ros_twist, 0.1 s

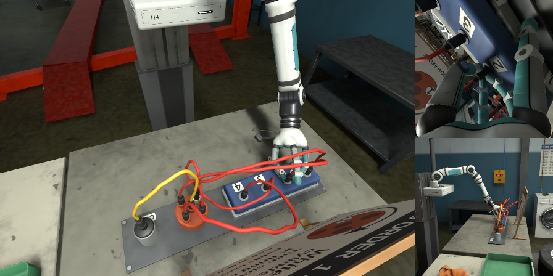R 720 207 90, 70 -31 -64, 28 95 -14, 15, tips 0 -15 146, 95 -31 144, 3 14 146, -11 13 145, -89 -29 145. Base. Camera 930 -163 637, -61 26 -75, 36 93 2

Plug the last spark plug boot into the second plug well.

twist: {linear: {x: 0.000, y: 0.000, z: 0.000}, angular: {x: 0.00, y: 0.00, z: 0.00}}
gripper: {position: 0.016}
thumb: {thumb_x: 0.000, thumb_y: 0.000, thumb_z: 0.000}
index: {index_x: 0.000, index_y: 0.000, index_z: 0.000}
middle: {middle_x: 0.000, middle_y: 0.000, middle_z: 0.000}
ring: {ring_x: -0.004, ring_y: 0.014, ring_z: -0.005}
little: {little_x: 0.000, little_y: 0.000, little_z: 0.000}
cmd_vel: {linear: {x: 0.000, y: 0.000}, angular: {z: 0.00}}
